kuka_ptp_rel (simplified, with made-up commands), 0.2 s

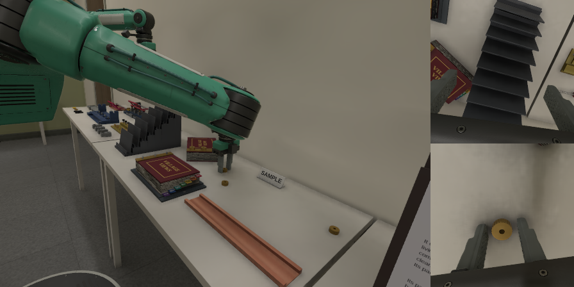R joints 65 34 -84 79 -109 78 -43, 653 -216 14, 0 0 -100, 100 -2 0, 37. L joints 111 45 -99 108 106 -92 62, 543 198 363, 0 0 -100, 0 100 0, 110. Torso joints 691. Base. Camera 7 -773 395, 69 66 -31, 70 -71 6

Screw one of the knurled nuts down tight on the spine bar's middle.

R: PTP_REL {A1 -0.01, A2 -0.01, A3 0.00, A4 -0.10, A5 0.06, A6 0.03, A7 -0.11}
R: GRIP(0.2)
